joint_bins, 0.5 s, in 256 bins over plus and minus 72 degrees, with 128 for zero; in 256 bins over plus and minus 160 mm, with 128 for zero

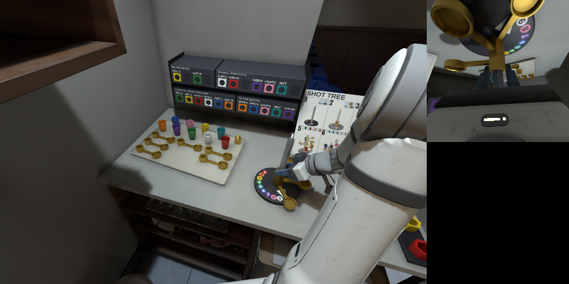R joints 43 12 131 64 49 -129, 459 -161 95, 55 41 -73, -59 80 0, 33. Torso joints 379. Base. Head -6 39. Camera 9 141 621, 77 -8 -63, -11 -99 0

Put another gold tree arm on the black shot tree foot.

128 128 128 128 128 128 102 128 128 128 128 128 128
